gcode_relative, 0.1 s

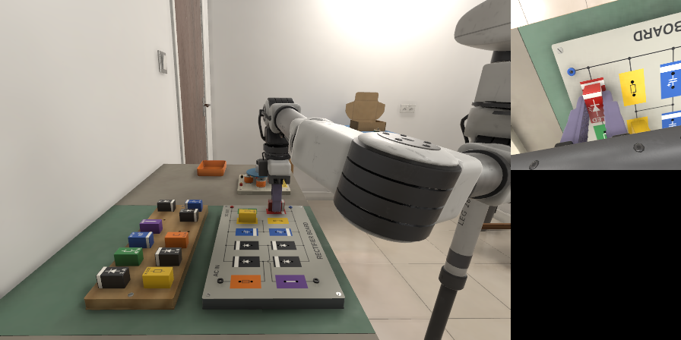R 615 -170 40, 0 0 -100, 1 100 0, 19. Base. Camera 690 415 307, -4 -96 -29, -100 3 1

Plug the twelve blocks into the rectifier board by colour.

G91 G1 X0.0 Y0.0 Z-6.8 A0.0 B0.0 C0.0 S0.0
